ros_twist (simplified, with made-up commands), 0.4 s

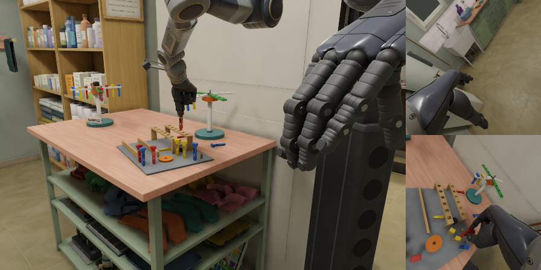R 275 -423 989, 1 1 -100, -55 -83 -1, 2, tips 15 35 125, 16 59 126, 7 44 66, -10 41 59, -21 40 54. L 284 406 1129, 0 0 -100, -100 0 0, 96, tips 15 12 123, 21 -106 124, 4 -106 125, -13 -107 122, -28 -104 102. Base. Camera 486 626 1215, -26 -92 -28, -96 27 0

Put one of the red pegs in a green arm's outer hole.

right_twist: {linear: {x: -0.077, y: -0.187, z: 0.133}, angular: {x: 0.04, y: 0.00, z: 0.39}}
right_gripper: {position: 0.000}
right_thumb: {thumb_x: 0.000, thumb_y: 0.000, thumb_z: 0.000}
right_index: {index_x: 0.000, index_y: 0.000, index_z: 0.000}
right_middle: {middle_x: 0.000, middle_y: 0.003, middle_z: -0.001}
right_ring: {ring_x: -0.002, ring_y: 0.002, ring_z: -0.002}
right_little: {little_x: 0.000, little_y: 0.000, little_z: 0.000}
left_twist: {linear: {x: 0.001, y: -0.001, z: 0.000}, angular: {x: 0.00, y: 0.00, z: 0.00}}
left_gripper: {position: 0.096}
left_thumb: {thumb_x: 0.000, thumb_y: 0.000, thumb_z: 0.000}
left_index: {index_x: 0.000, index_y: 0.000, index_z: 0.000}
left_middle: {middle_x: 0.000, middle_y: 0.000, middle_z: 0.000}
left_ring: {ring_x: 0.000, ring_y: 0.000, ring_z: 0.000}
left_little: {little_x: 0.000, little_y: 0.000, little_z: 0.000}
cmd_vel: {linear: {x: 0.000, y: 0.000}, angular: {z: 0.000}}
